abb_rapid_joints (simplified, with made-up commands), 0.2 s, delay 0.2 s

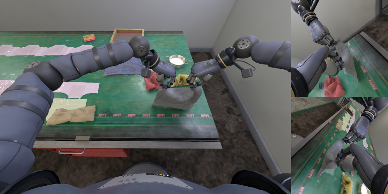R joints 105 61 -115 101 -49 56 114, 482 -228 1075, 0 3 -100, 4 100 3, 0, tips 15 45 122, 23 55 124, 6 51 122, -10 43 56, -22 42 51. L joints 78 18 -80 93 90 -59 -18, 482 -90 1076, 0 -3 -100, -4 100 -3, 0, tips 14 -42 123, 23 -53 124, 6 -52 123, -10 -43 56, -22 -42 51. Torso joints 800. Base. Head 0 55. Camera 122 0 1500, 57 0 -82, 0 -100 0
T_ROB_R: MoveAbsJ [104.6,61.4,-115.1,100.7,-49.1,55.6,114.1], v10, fine, tool0;
T_ROB_R: g_MoveTo 0.0;
T_ROB_R: Set_thumb [14.5,44.6,121.9];
T_ROB_R: Set_index [22.9,55.3,124.2];
T_ROB_R: Set_middle [6.0,50.8,122.2];
T_ROB_R: Set_ring [-10.1,42.9,56.2];
T_ROB_R: Set_little [-22.2,41.8,51.4];
T_ROB_L: MoveAbsJ [77.9,18.5,-80.1,93.0,89.5,-58.9,-17.6], v10, fine, tool0;
T_ROB_L: g_MoveTo 0.0;
T_ROB_L: Set_thumb [14.1,-41.5,122.5];
T_ROB_L: Set_index [22.6,-53.2,124.1];
T_ROB_L: Set_middle [6.0,-51.9,123.2];
T_ROB_L: Set_ring [-9.9,-43.4,55.8];
T_ROB_L: Set_little [-21.6,-41.8,50.6];
Set_torso [799.9];
Set_base [0.0,0.0,0.0];
Set_head [0.0,55.0];

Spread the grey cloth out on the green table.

T_ROB_R: MoveAbsJ [108.2,61.4,-114.2,104.8,-49.9,56.2,120.2], v100, fine, tool0;
T_ROB_R: Set_thumb [17.3,57.5,116.4];
T_ROB_R: Set_index [21.3,47.0,121.0];
T_ROB_R: Set_middle [5.9,48.0,120.8];
T_ROB_R: Set_ring [-10.2,43.0,56.3];
T_ROB_R: Set_little [-21.8,41.3,51.8];
T_ROB_L: MoveAbsJ [79.9,21.9,-78.0,97.9,91.4,-61.6,-15.4], v100, fine, tool0;
T_ROB_L: g_MoveTo 0.4;
T_ROB_L: Set_thumb [16.8,-57.6,115.7];
T_ROB_L: Set_index [21.2,-46.1,121.1];
T_ROB_L: Set_middle [5.6,-46.5,120.5];
T_ROB_L: Set_ring [-10.1,-42.7,56.5];
T_ROB_L: Set_little [-21.2,-41.8,50.4];
